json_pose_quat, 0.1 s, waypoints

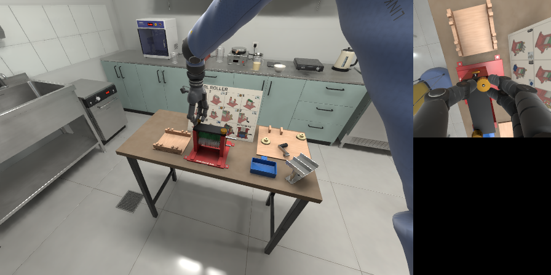R 843 72 193, 0 0 -100, 88 -48 0, 21, tips 0 -22 176, 15 21 179, -15 21 178. Base. Head 2 39. Camera 143 1 649, 77 3 -63, 4 -100 0
{"arm": {"position": [0.843, 0.072, 0.193], "rotation": [0.001, -0.860, -0.511, -0.002], "gripper": 0.021, "thumb": [0.000, -0.022, 0.176], "index": [0.015, 0.021, 0.179], "middle": [-0.015, 0.021, 0.178]}, "base": [0.000, 0.000, 0.000], "head": [0.036, 0.680]}

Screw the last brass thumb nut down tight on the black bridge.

{"arm": {"position": [0.844, 0.073, 0.193], "gripper": 0.003, "thumb": [0.000, -0.011, 0.171], "index": [0.015, 0.011, 0.174], "middle": [-0.015, 0.013, 0.174]}, "head": [0.026, 0.681]}
